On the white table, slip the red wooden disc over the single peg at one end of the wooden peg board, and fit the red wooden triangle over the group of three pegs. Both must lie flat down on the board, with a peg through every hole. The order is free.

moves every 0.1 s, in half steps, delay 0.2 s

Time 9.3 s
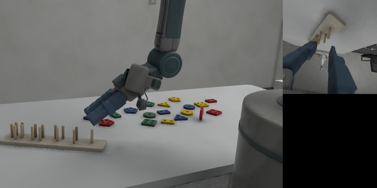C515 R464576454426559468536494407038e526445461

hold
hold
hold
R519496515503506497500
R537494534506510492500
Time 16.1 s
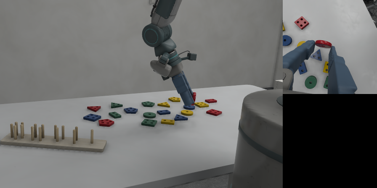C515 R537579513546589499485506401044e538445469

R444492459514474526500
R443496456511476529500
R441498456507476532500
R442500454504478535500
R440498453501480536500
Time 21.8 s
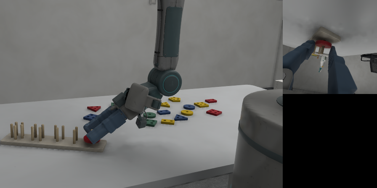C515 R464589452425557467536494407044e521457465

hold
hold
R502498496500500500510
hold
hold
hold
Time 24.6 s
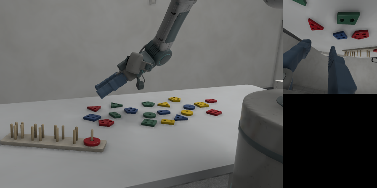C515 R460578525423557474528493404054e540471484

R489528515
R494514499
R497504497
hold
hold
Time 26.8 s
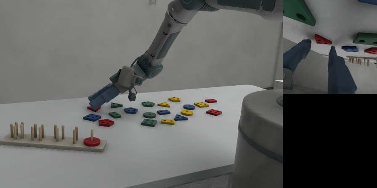C515 R453591531422557474527494404054e537489486

R502502501
hold
R501498498500502500492
hold
R501498498500500500500
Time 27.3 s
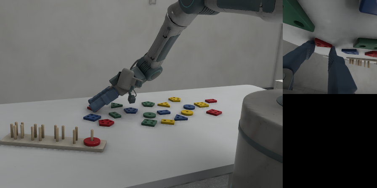C515 R453593532422557474527494404043e537492486

hold
hold
R502474496
R500448489
R493422466500504500500
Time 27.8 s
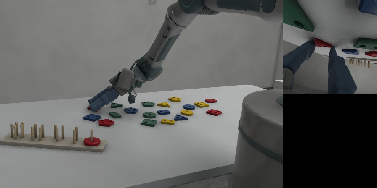C515 R453593532422557474527494404042e537491486

R489420438500508500500
R483434411501512498500
R479456396500512500500
R477478386498512499500
R479490387498514499500
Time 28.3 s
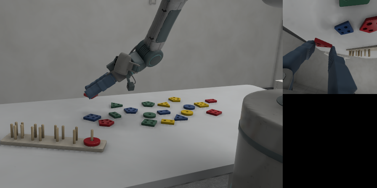C515 R451578521420557480521494402042e535468480

R480494385500514500500
R480496385500514500500
R478496384500514500500
R477496386500514500500
R479498387498512499500
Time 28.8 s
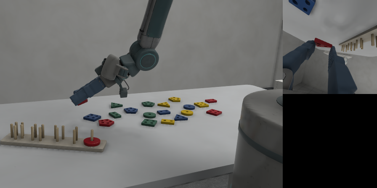C515 R444575489419557491506494400042e526452466

R481498388497512501500
R481500397499512502500
R484502409499510502500
R490508436
R495510463
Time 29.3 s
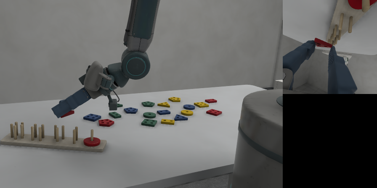C515 R439575464418557500496494400043e514446448

R499508487
R502502496500500500500
hold
hold
hold
hold
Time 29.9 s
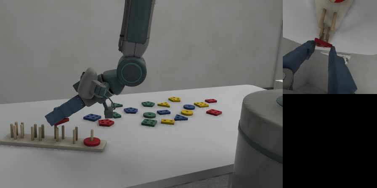C515 R437577455418557502493493400043e509448442

hold
R503496499
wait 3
R502504501
R503510503500502500500
R503514503
R502512501
R501508498
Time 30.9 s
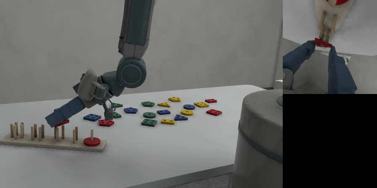C515 R437579455418557502493493400042e509449443

R501504498
R503502499
hold
hold
hold
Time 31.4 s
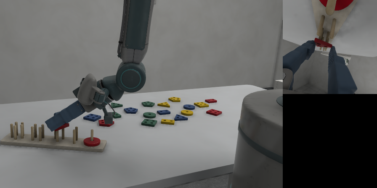C515 R437581455418557502493493400043e507451443

R503510499
R503524499
R503534499
R503532499
R503524499
R503514499
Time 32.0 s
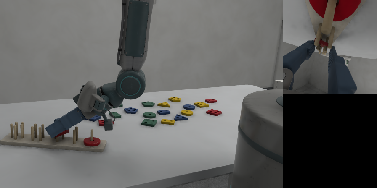C515 R437587455418557502493493400043e506455445

R503504499
hold
hold
R501498498502500501510
R502498496502500501509
R502498496500500500500
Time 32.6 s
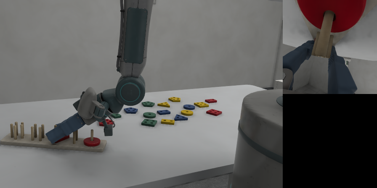C515 R437590455418557502493493400043e504459445

hold
hold
R503496499
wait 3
R503478499
R503456499
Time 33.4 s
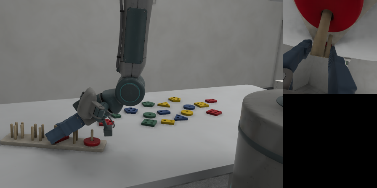C515 R437590455418557503493494400052e504459445

R503430499
R507416499
R527412499
R547420497
R561440497
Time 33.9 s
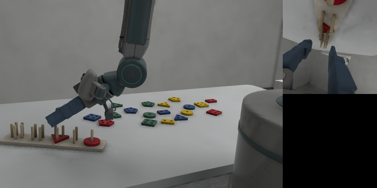C515 R438576455418557503493494400052e509448442

R561458497
R548476500
R531484499
R514492498
hold
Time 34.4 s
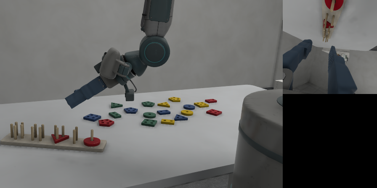C515 R451564454418557503492494400052e520434442

R503498499
hold
hold
hold
hold
